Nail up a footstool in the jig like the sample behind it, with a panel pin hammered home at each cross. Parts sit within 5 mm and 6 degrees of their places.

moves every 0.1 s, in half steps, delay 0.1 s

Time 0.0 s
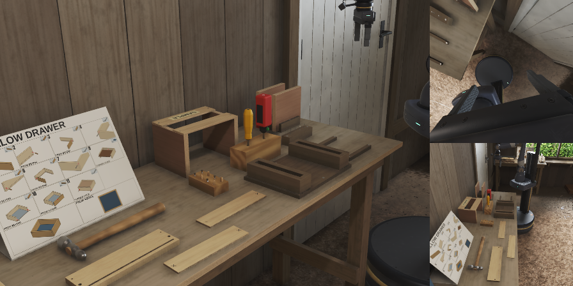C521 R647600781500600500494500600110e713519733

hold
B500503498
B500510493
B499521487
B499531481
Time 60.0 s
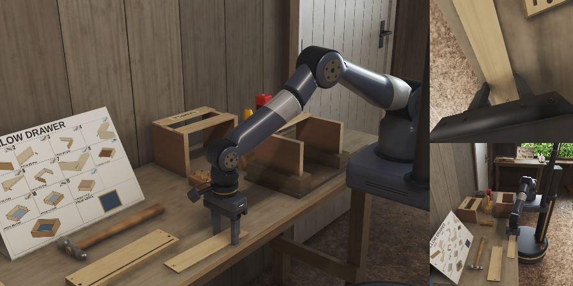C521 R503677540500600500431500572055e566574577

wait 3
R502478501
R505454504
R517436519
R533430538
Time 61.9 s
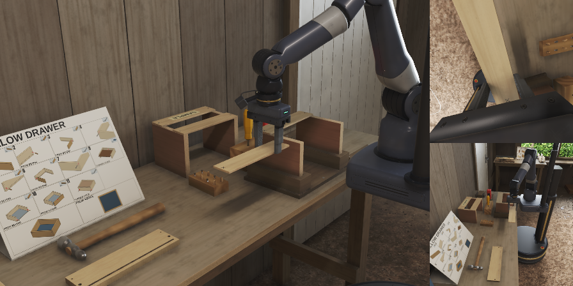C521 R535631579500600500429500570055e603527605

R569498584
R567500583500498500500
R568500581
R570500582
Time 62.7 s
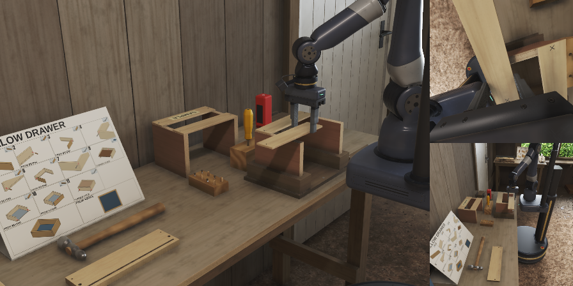C521 R564631615500600499428500570055e631519618

R568504581
R566504580
R556504569503498499500
R543502554
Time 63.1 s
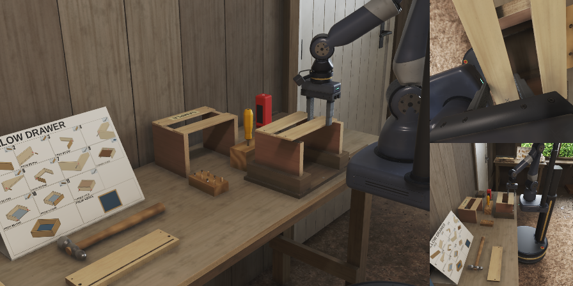C521 R579632632500600499428501569055e643519618

R523500531
hold
hold
hold
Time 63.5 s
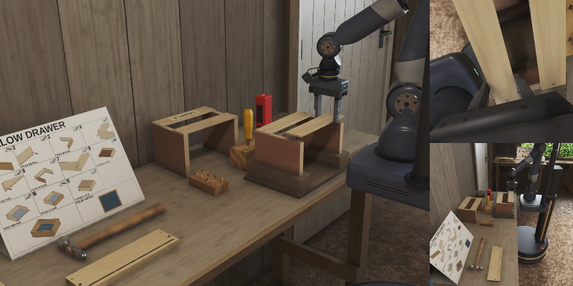C521 R585632640500600500427500568055e645519616

hold
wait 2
R501508503499500502500
R501516503
R499518502
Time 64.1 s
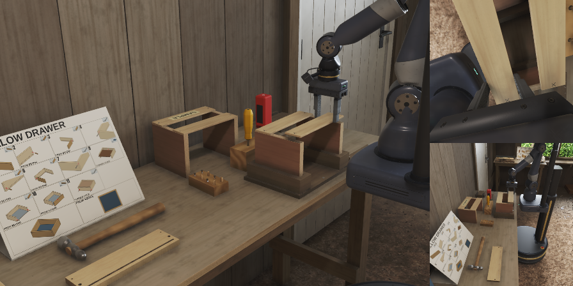C521 R585633640500600500427500568055e645519616

R499514502
R500510500
R500508500
R500506500
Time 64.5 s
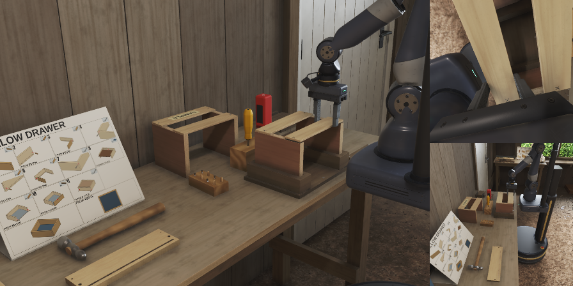C521 R584636640500600500427500568055e642519617

hold
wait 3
R502502501499500502517
hold
hold
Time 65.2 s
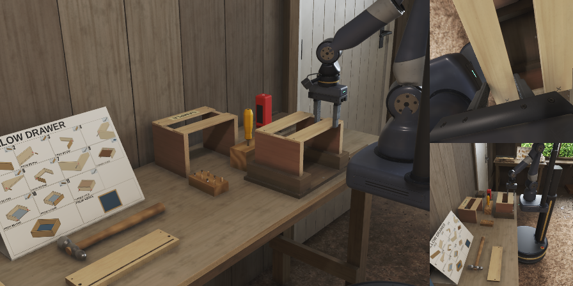C521 R584637640500600500427500568057e641519618

hold
hold
hold
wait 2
R500478500
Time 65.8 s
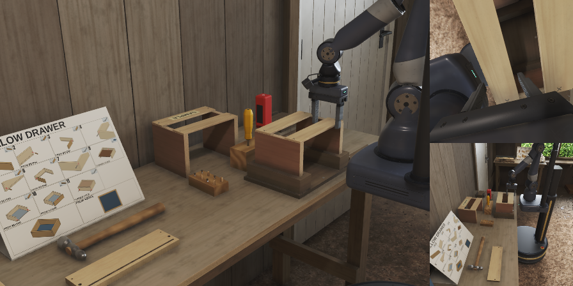C521 R585637640499600500427500568072e641519618

R500456500
R502448501
R501454503
R499472502
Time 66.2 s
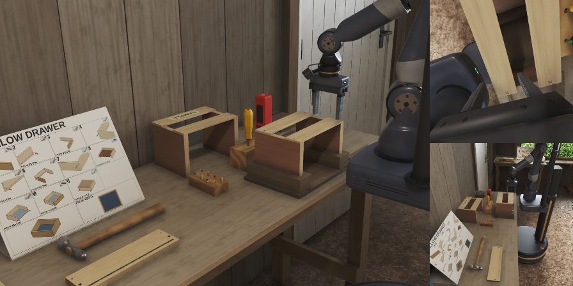C521 R585628640499600500427500568072e648519615

R500490500
hold
hold
hold
B500504500
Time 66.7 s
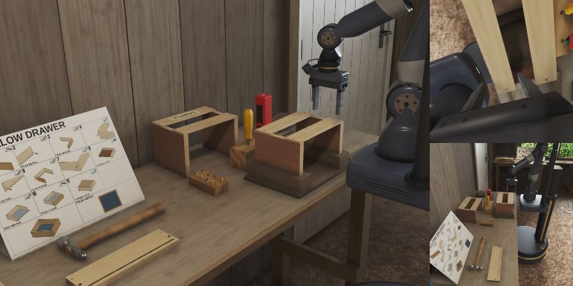C521 R584626640499600500427500568072e650520614

B499513500
B498523499
B497531499
B496539499
